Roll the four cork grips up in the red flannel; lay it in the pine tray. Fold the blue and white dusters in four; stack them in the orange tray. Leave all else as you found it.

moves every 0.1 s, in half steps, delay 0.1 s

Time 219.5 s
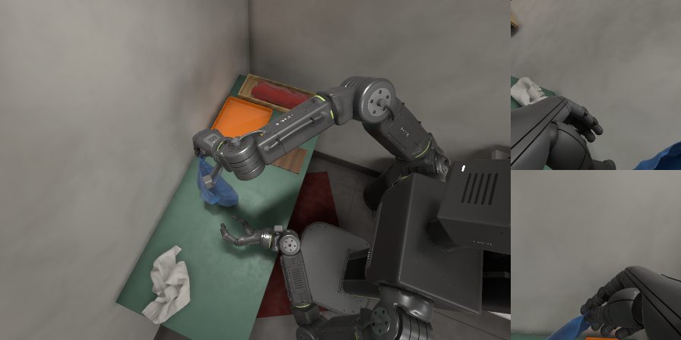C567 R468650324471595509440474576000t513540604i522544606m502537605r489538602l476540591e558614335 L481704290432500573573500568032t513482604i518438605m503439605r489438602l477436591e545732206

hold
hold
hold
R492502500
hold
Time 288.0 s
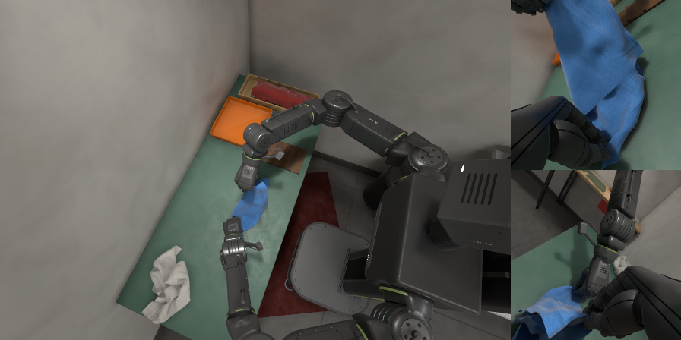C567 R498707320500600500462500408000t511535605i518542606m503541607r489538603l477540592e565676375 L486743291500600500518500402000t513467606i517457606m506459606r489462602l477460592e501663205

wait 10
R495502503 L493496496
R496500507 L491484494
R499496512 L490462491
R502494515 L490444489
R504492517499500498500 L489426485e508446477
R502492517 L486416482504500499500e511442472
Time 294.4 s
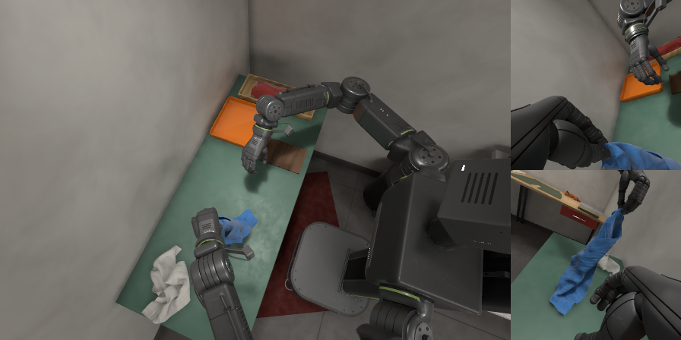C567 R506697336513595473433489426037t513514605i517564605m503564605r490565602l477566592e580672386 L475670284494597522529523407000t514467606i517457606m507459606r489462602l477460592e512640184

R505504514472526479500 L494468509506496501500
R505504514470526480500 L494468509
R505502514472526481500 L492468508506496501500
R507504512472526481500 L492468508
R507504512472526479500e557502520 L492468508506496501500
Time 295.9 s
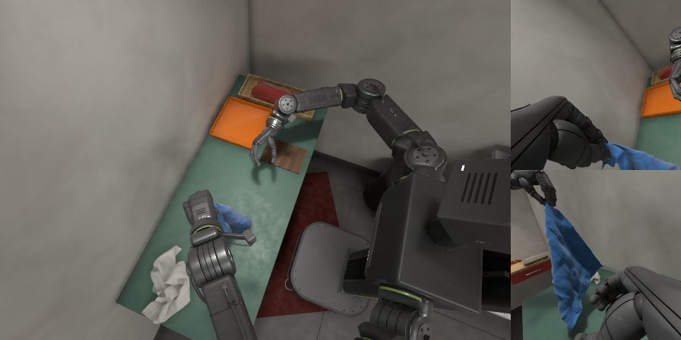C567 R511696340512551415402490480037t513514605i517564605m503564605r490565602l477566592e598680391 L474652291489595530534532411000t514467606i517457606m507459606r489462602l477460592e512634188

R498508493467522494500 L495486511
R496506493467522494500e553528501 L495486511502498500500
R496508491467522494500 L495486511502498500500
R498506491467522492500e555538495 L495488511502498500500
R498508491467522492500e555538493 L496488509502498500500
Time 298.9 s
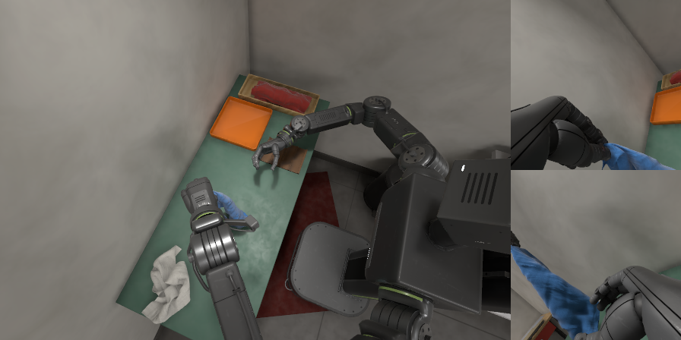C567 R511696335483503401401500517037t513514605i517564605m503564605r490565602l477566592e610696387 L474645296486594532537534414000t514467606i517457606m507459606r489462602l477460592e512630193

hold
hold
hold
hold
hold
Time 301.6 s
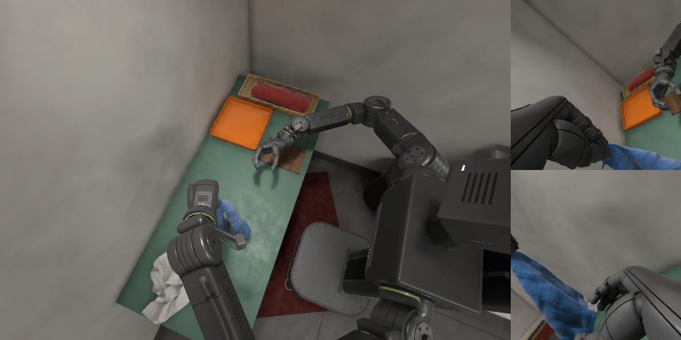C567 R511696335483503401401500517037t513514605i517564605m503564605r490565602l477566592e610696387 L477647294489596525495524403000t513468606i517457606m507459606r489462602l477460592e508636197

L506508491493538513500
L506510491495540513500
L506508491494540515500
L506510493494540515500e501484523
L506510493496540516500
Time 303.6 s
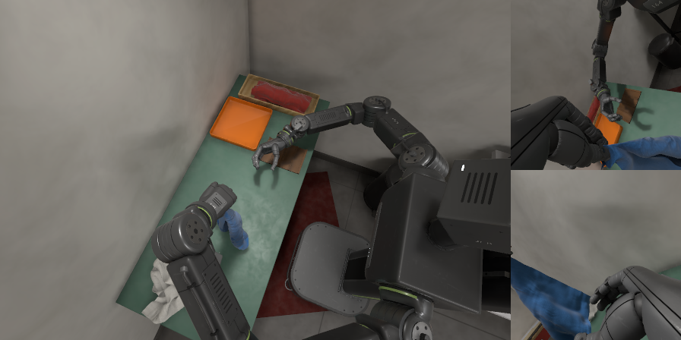C567 R511696335483503401401500517037t513514605i517564605m503564605r490565602l477566592e610696387 L482650290481595524431505427000t513468606i517457606m507459606r489462602l477460592e505638204

hold
hold
hold
hold
hold
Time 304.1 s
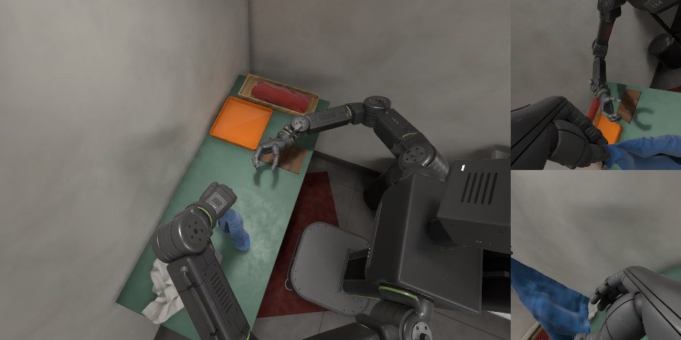C567 R511697335483503401401500517037t513514605i517564605m503564605r490565602l477566592e610696387 L482650290481595524431505427000t513468606i517457606m507459606r489462602l477460592e505638204

hold
hold
hold
hold
R490500500504496501500 L500502502
R482498500510490502500e501496502 L503502503
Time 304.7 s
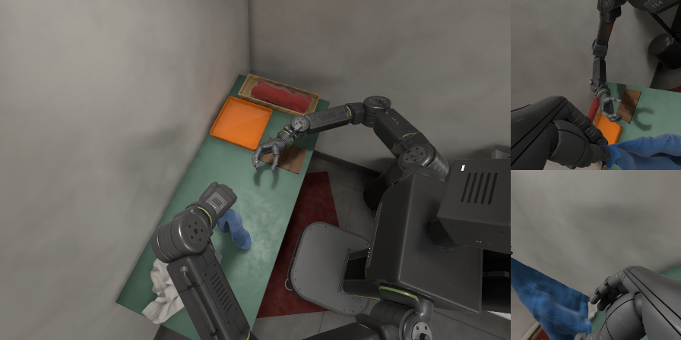C567 R511697335483503401401500517037t513514605i517564605m503564605r490565602l477566592e610696387 L482650290481595524431505427000t513468606i517457606m507459606r489462602l477460592e505638204

R472494497516482504500e482498500 L511502507
R466492498521476505500e467496498 L517502508500502500500
R460490496525474506500 L520502511
R459490498527472507500 L522500512
R458490496527472507500 L522500512
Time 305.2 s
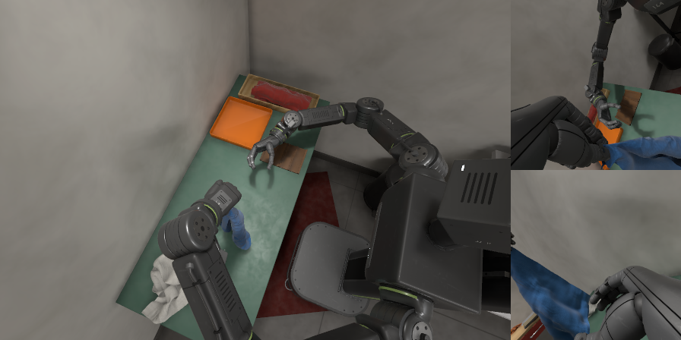C567 R507695335495514401400495504037t513514605i517564605m503564605r490565602l477566592e602696386 L485650291481595524431505428000t513468606i517457606m507459606r489462602l477460592e505637204

R460488496525472506500 L522500510
R458488496525472506500 L522500510
R460488496527472507500 L522500510
R458488496527472507500 L524502512
R460490494527472507500 L522502512
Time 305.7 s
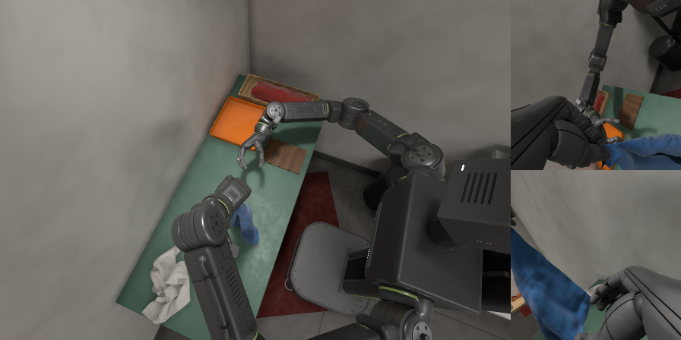C567 R500693335514532406402492483037t513514605i517564605m503564605r490565602l477566592e586693383 L491649294481595524431505428000t513468606i517457606m507459606r489462602l477460592e506637204

R462492488527472509500e449458489 L522502512
R463494483524474512500e455456491 L522502510
R465498473523474514500e460462488 L524502510
R469500468522474518500e465474485 L524502510
R470502462522474520500 L524502512
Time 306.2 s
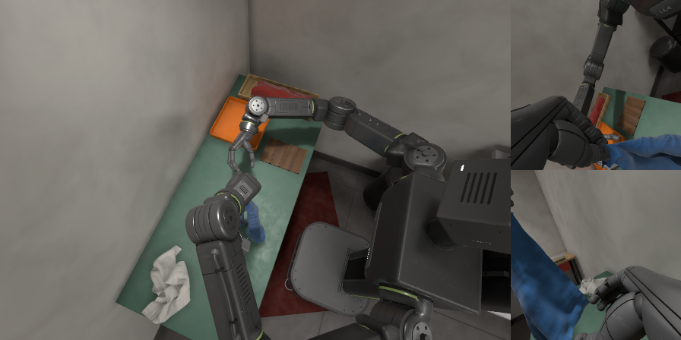C567 R493691332528549418408490462037t513514605i517564605m503564605r490565602l477566592e571685377 L496649296481595524431505428000t513468606i517457606m507459606r489462602l477460592e506636204

R473504460520474519500 L522502512e508472516
R471506460520474519500e473474483 L522500512
R471504460520474519500e475466486 L522500512
R471504460520474519500e476458488 L524502512
R471504460520474519500e479460486 L524502512
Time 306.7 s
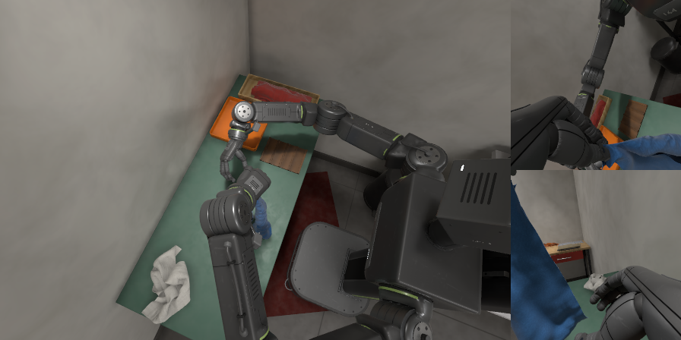C567 R489692325535565432419484444037t513514605i517564605m503564605r490565602l477566592e561680370 L502649299481595524431505428000t513468606i517457606m507459606r489462602l477460592e507634204

R471504460520474519500e481454487 L522502512
R471504460520476519500e481460485 L522502512
R473504467517478516500e488462489 L518502509
R478506474513484514500e494470499 L513502507
R483504486508490508500 L507502504
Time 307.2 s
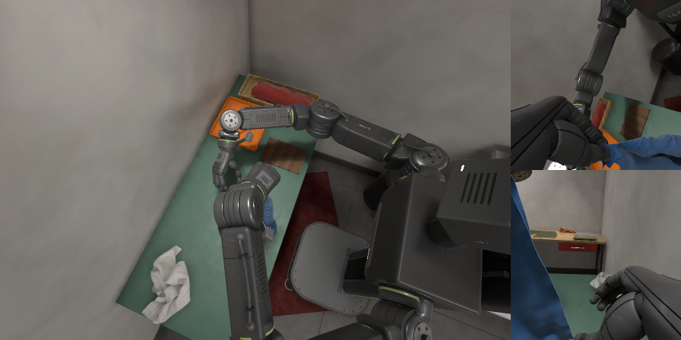C567 R484693317536578448433483428037t513514605i517564605m503564605r490565602l477566592e552672361 L507649302481595525431505428000t513468606i517457606m507459606r489462602l477460592e507632205

hold
hold
hold
hold
hold
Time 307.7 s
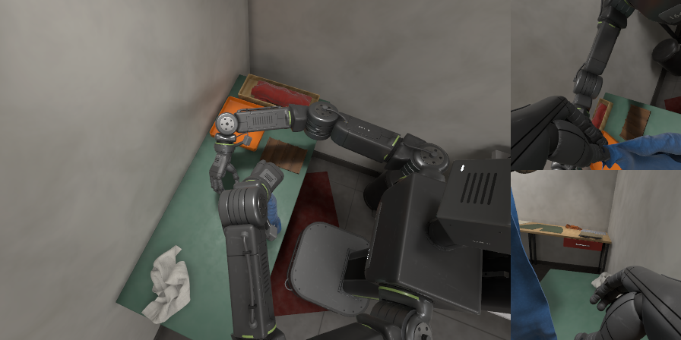C567 R483693315535581452437483425037t513514605i517564605m503564605r490565602l477566592e550670359 L508649302481595525431505428000t513468606i517457606m507459606r489462602l477460592e507632205

R494504501
hold
hold
hold
hold
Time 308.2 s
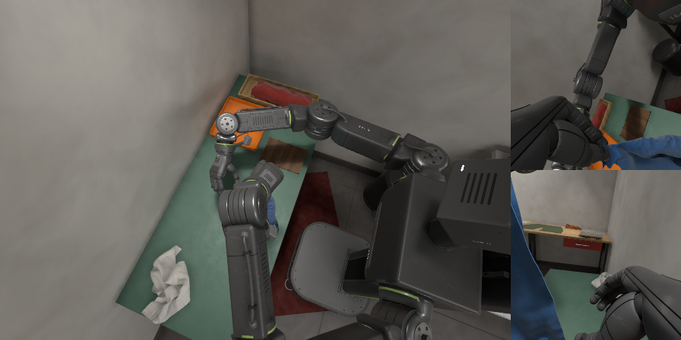C567 R483693315535581452436483425037t513514605i517564605m503564605r490565602l477566592e550670359 L508649302481595525431505428000t513468606i517457606m507459606r489462602l477460592e507632205

hold
hold
hold
hold
hold
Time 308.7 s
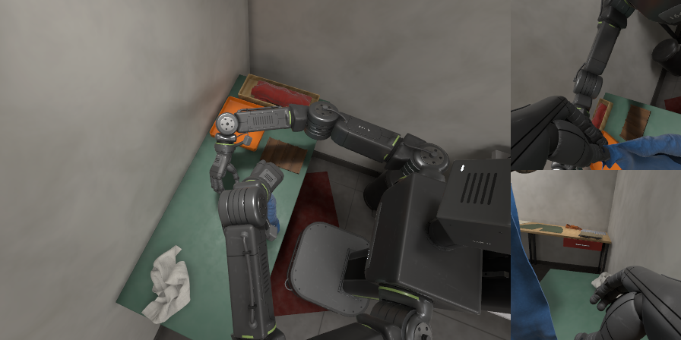C567 R483693315535581452436483425037t513514605i517564605m503564605r490565602l477566592e550670359 L508649302481595525431505428000t513468606i517457606m507459606r489462602l477460592e507632205

hold
hold
hold
hold
hold
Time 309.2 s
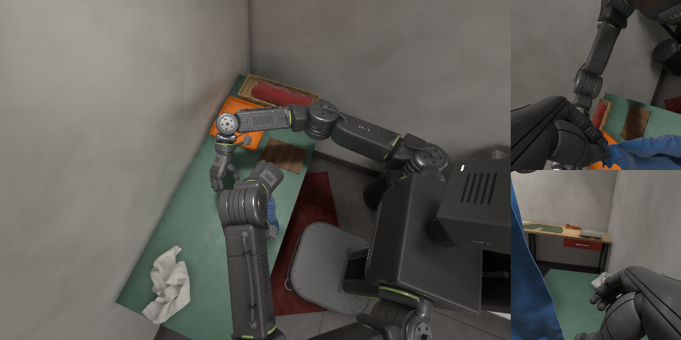C567 R483693315535581452436483425037t513514605i517564605m503564605r490565602l477566592e550670359 L508649302481595525431505428000t513468606i517457606m507459606r489462602l477460592e507632205

hold
hold
hold
hold
hold
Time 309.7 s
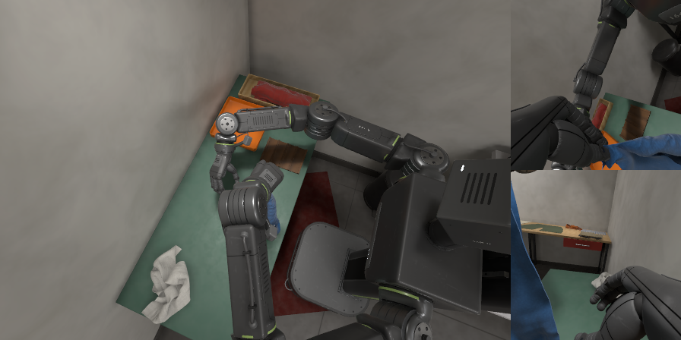C567 R483693315535581452436483425037t513514605i517564605m503564605r490565602l477566592e550670359 L508649302481595525431505428000t513468606i517457606m507459606r489462602l477460592e507632205

hold
hold
hold
hold
hold
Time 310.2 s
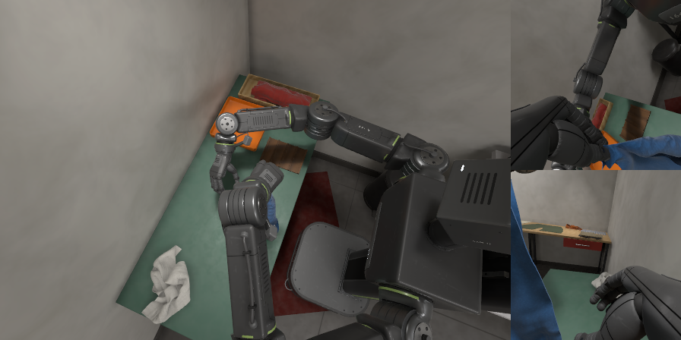C567 R483693315535581452436483425037t513514605i517564605m503564605r490565602l477566592e550670359 L508649302481595525431505428000t513468606i517457606m507459606r489462602l477460592e507632205

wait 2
R497510497
R504520493500498500500
R513532489
R520540486
R524546485
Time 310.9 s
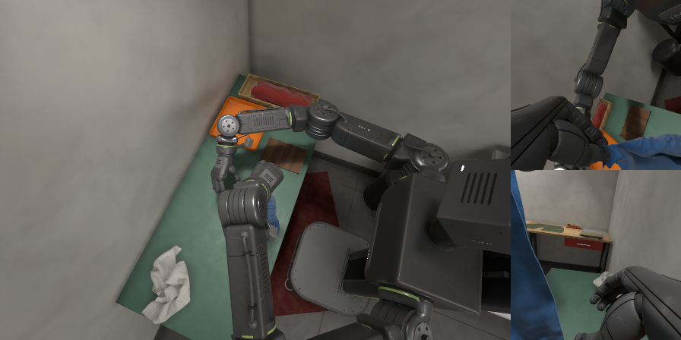C567 R485695314535581453437483424037t513514605i517564605m503564605r490565602l477566592e551671360 L508649302481595525431505428000t513468606i517457606m507459606r489462602l477460592e507632205

R527548484498498500500
R525546483
R523544483
R518538484
R514530487
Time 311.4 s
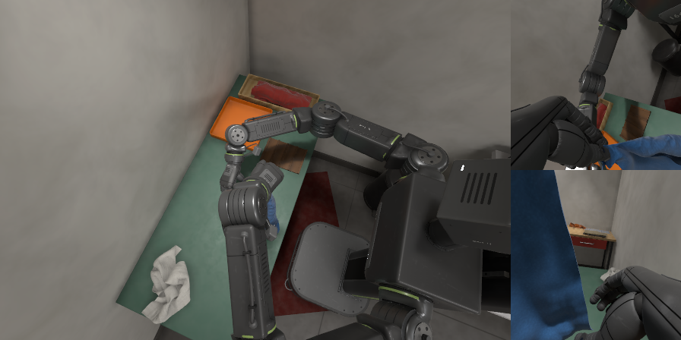C567 R491704311535581453438482424037t513514605i517564605m503564605r490565602l477566592e556678365 L508649302481595525431505428000t513468606i517457606m507459606r489462602l477460592e507632205

R506520491
R499512496
hold
hold
hold
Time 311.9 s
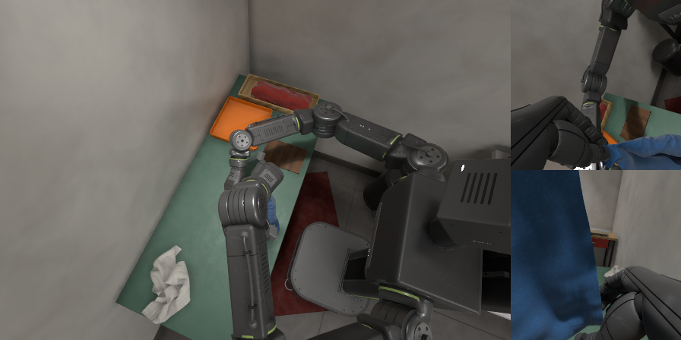C567 R493707310535581452438482424037t513514605i517564605m503564605r490565602l477566592e558680367 L508649302481595525431505428000t513468606i517457606m507459606r489462602l477460592e507632205

hold
hold
hold
R494504501
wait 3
Rt500505500i500495500m500495500r500495500l500495500
hold
R496502499500502500500t499505500i500495500m500495500r500495500l500495500
R496500499t499505500i500495500m500495500r500495500l500495500
Rt500505500i500495500m500495500r500494500l500495500
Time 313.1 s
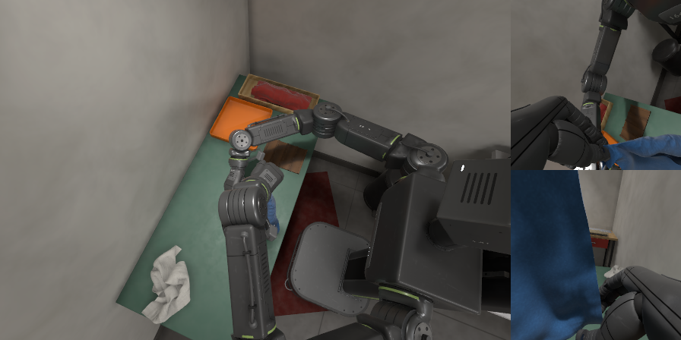C567 R493707310535581452438482424028t513519605i517559605m503559605r490560602l477561592e558680367 L508649302481595525431505428000t513468606i517457606m507459606r489462602l477460592e507632205

R496500501t500505500i500494500m500495500r500494500l500495500
Rt500505500i500494500m500494500r500494500l500495500
Rt500505500i500494500m500494500r500494500l500495500
R494502501t500505500i500494500m500494500r500494500l500495500
Rt500505500i500494500m500494500r500494500l500495500
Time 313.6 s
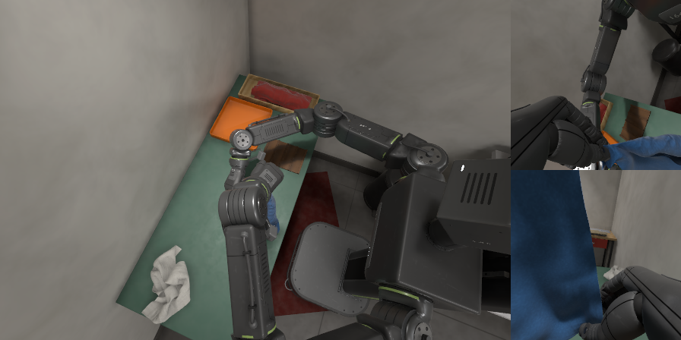C567 R493707310535581452437482424012t513526605i517550606m503550606r490551603l477553592e558680367 L508649302481595525431505428000t513468606i517457606m507459606r489462602l477460592e507632205

Rt500506500i500494500m500494500r500494500l500495500
Rt500506499i500494499m500494499r500494500l500495500
Rt500506499i500493498m500494499r500494499l500495500
Rt500507500m500494500r500495499l500495500
Rt500506498i500496499m501498499l500495500
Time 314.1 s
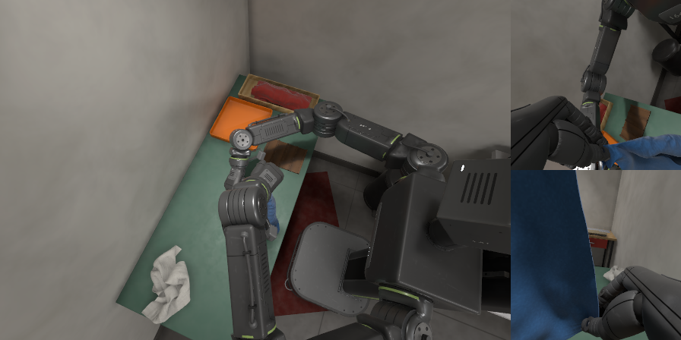C567 R493707310535581452437482424000t513531605i518544606m503542606r490541602l476545592e558680367 L508649302481595525431505428000t513468606i517457606m507459606r489462602l477460592e507632205

Rt501516494i499490496m501495497
Rt502525490i498485494m501492496l501498500
Rt503526489i498485493m501492496
hold
Rm501491496
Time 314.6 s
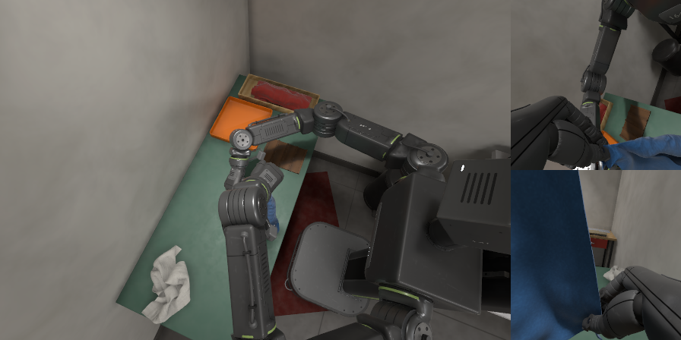C567 R493707310535581452437482424000t512533605i520542605m503541606r490538602l477540592e558680367 L508649302481595525431505428000t513468606i517457606m507459606r489462602l477460592e507632205

hold
hold
Ri497487494
hold
hold
Ri498486494
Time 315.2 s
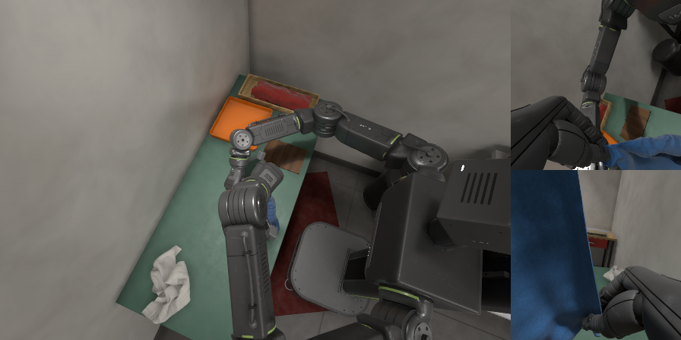C567 R493707310535581452437482424000t513533605i518542605m507541607r490538602l477540592e558680367 L508649302481595525431505428000t513468606i517457606m507459606r489462602l477460592e507632205

hold
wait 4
R491498504504504501500 L496504499500494498500
R485492511505506503500 L496506499501486496500
R479482519507512506500e526474535 L496508499499474494500
R473476524508514510500e528468538 L498510500498464493500
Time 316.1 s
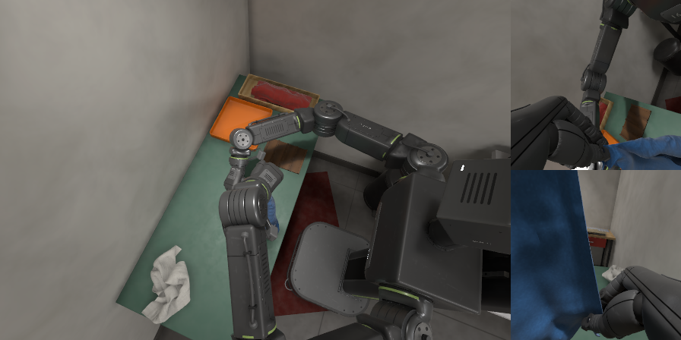C567 R493706310533582453436483425000t513533605i519541605m507541607r490538602l477540592e558679368 L508649302481595524433506426000t513468606i517457606m507459606r489462602l477460592e507632205

R469470527509516513500 L498512501498458491500
R468468529511516513500 L498514501498456491500
R466466531511518513500 L496514501498456491500
R468468531511518513500 L496514501498456491500e526452504
R466468531511518513500 L496514501498456491500e527448507
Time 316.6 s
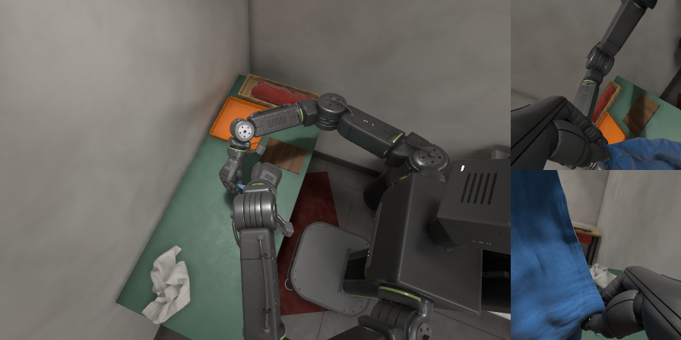C567 R487700316522587455430482431000t513533605i519541605m507541607r490538602l477540592e560673371 L509651303481597517456507410000t513467606i517457606m507459606r489462602l477460592e510629201

R468468531511518513500 L496514501498456491500e529446509
R468468531511518513500 L496514501498456491500e530446513
R468468531511518513500 L496516501498456491500e531446516
R470466532512518511500 L496516501498456491500e533446518
R471462534514520512500 L496516501500456490500e534444521
